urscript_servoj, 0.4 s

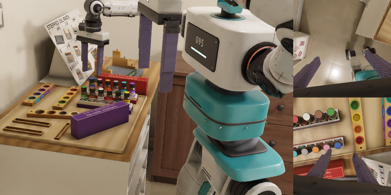R joints 93 90 -89 105 -88 92 -28, 374 -488 113, 3 2 -100, 68 -73 1, 60. L joints 140 48 -102 100 -52 109 -125, 370 239 368, 0 0 -100, 0 -100 0, 128. Torso joints 375. Base. Camera 617 908 631, -30 -86 -41, -95 31 6
servoj([1.6156, 1.5693, -1.5475, 1.8281, -1.5401, 1.5973, -0.4891]) # right
rq_move(135) # right
servoj([2.4476, 0.8374, -1.7857, 1.7456, -0.9121, 1.9018, -2.1830]) # left
rq_move(0) # left
set_torso([0.375])
set_base([0.000, 0.000, 0.0000])

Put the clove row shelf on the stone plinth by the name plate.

servoj([1.6227, 1.2505, -1.5981, 1.5556, -1.5497, 1.5859, -0.7243]) # right
servoj([2.4475, 0.8378, -1.7856, 1.7452, -0.9111, 1.9020, -2.1832]) # left
set_base([0.000, 0.000, -0.0001])
